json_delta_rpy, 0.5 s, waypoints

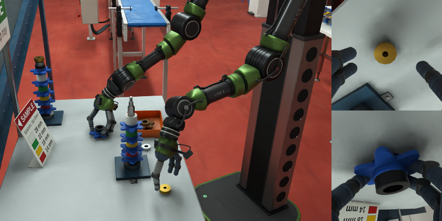R 697 -171 22, 40 41 -82, -58 81 12, 45, tips 0 -31 145, 12 36 147, -12 28 146. L 625 263 59, 0 0 -100, 87 50 0, 80, tips 0 49 145, 12 -48 147, -12 -48 147. Base. Camera 1108 1103 809, -44 -77 -46, -88 48 3

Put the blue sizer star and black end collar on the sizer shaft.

{"right": {"position": {"x": 0.1, "y": 2.4, "z": 50.6}, "grip": 0.24, "thumb": {"thumb_x": 0.0, "thumb_y": 14.8, "thumb_z": -3.9}, "index": {"index_x": 0.0, "index_y": -20.0, "index_z": -4.0}, "middle": {"middle_x": 0.0, "middle_y": -9.8, "middle_z": -1.9}}, "left": {"position": {"x": -0.1, "y": -0.2, "z": 0.2}, "thumb": {"thumb_x": 0.0, "thumb_y": 0.3, "thumb_z": -0.3}, "index": {"index_x": 0.0, "index_y": -0.4, "index_z": 0.0}, "middle": {"middle_x": 0.0, "middle_y": 0.0, "middle_z": -0.1}}, "base": {"forward": 0.2, "left": -0.2, "turn_left": 0.0}}
